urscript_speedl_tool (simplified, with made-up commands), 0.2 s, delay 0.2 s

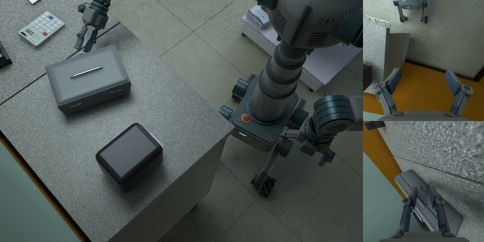R -320 1150 835, -41 54 -73, 59 77 24, 30. L 330 942 367, 0 100 0, 86 0 -51, 96. Base. Camera 1199, 2 90 43, 100 -2 0

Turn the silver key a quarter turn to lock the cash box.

right: speedl(in_tool([0.000, 0.000, 0.000, 0.00, 0.00, 0.00]), a=5)
right: rq_move(176)
left: speedl(in_tool([0.000, 0.000, 0.000, 0.00, 0.00, 0.00]), a=5)
left: rq_move(0)
set_base([0.000, 0.000, 0.00])
